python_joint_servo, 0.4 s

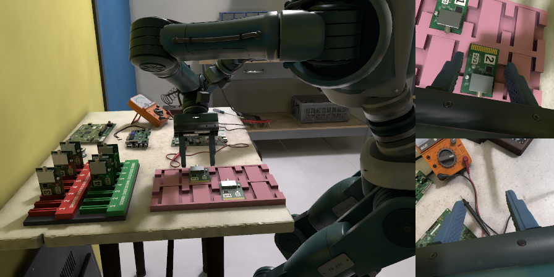R joints 59 54 -70 118 -149 79 75, 532 -242 841, 68 -12 -72, -19 -98 -2, 58. L joints 88 17 -116 97 99 -104 19, 343 161 771, -34 58 -75, 87 50 0, 59. Torso joints 299. Base. Camera -43 876 1116, 42 -84 -33, -90 -44 -2
right.servo_j([1.038, 0.939, -1.219, 2.054, -2.607, 1.379, 1.301])
right.gripper.move(0.058)
left.servo_j([1.544, 0.303, -2.019, 1.689, 1.736, -1.809, 0.336])
left.gripper.move(0.059)
torso.move(0.299)
base.move(0.000, 0.000, 0.000)

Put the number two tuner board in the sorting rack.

right.servo_j([1.037, 0.940, -1.219, 2.055, -2.607, 1.378, 1.301])
left.servo_j([1.540, 0.297, -2.020, 1.687, 1.736, -1.810, 0.343])
